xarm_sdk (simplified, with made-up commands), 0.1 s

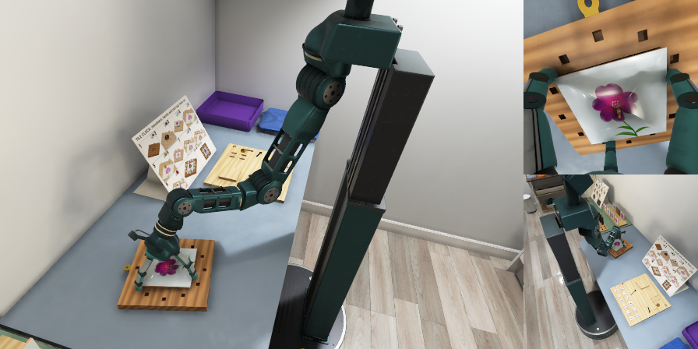R 423 318 36, -1 -1 -100, -52 -85 1, 148, tips 0 -91 148, 77 45 149, -77 44 150. Base. Camera 88 841 857, 12 -79 -60, -97 -21 9
arm.set_servo_cartesian([423.5, 317.8, 35.7, 179.4, 0.1, -31.5])
arm.set_gripper_position(850)
arm.move_thumb(0.0, -90.8, 148.3)
arm.move_index(77.4, 44.7, 148.8)
arm.move_middle(-76.8, 44.4, 149.9)
base.move(0.0, 0.0, 0.0)

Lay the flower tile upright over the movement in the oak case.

arm.set_servo_cartesian([423.4, 317.7, 34.1, 179.5, 0.1, -31.5])
arm.move_thumb(0.0, -75.9, 153.3)
arm.move_index(63.4, 31.7, 154.9)
arm.move_middle(-59.1, 31.5, 156.0)
